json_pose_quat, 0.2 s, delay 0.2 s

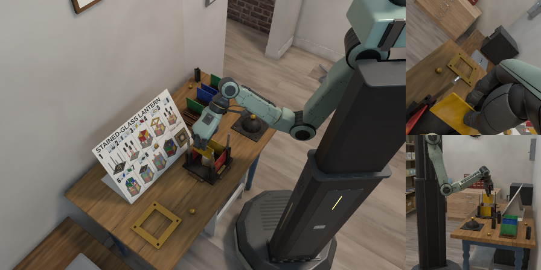R 85 486 188, 3 15 -99, -77 64 7, 0, tips 20 48 148, 31 64 150, 9 64 150, -13 52 68. Base. Camera -712 537 1285, 61 -4 -79, -5 -100 1
{"arm": {"position": [0.085, 0.486, 0.188], "rotation": [0.045, -0.422, 0.903, 0.061], "gripper": 0.000, "thumb": [0.020, 0.048, 0.148], "index": [0.031, 0.064, 0.150], "middle": [0.009, 0.064, 0.150], "ring": [-0.013, 0.052, 0.068]}, "base": [0.000, 0.000, 0.000]}

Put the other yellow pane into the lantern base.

{"arm": {"position": [0.079, 0.491, 0.186], "rotation": [0.047, -0.426, 0.901, 0.065], "gripper": 0.001, "thumb": [0.022, 0.065, 0.141], "index": [0.029, 0.056, 0.146], "middle": [0.008, 0.056, 0.145]}}
